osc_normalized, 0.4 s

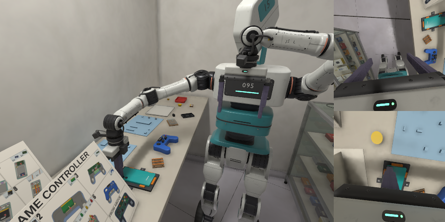R 545 -466 35, 0 0 -100, -99 -11 0, 0. L 371 -14 348, 0 0 -100, 0 -100 0, 128. Base. Camera 1049 4 611, -84 -39 -38, -42 91 -1

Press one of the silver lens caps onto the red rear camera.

[-0.162, -0.053, 0.279, -0.003, 0.004, -0.005, 0.58, 0.000, 0.000, 0.000, 0.000, 0.000, 0.000, -1.00, 0.000, 0.000, 0.000]
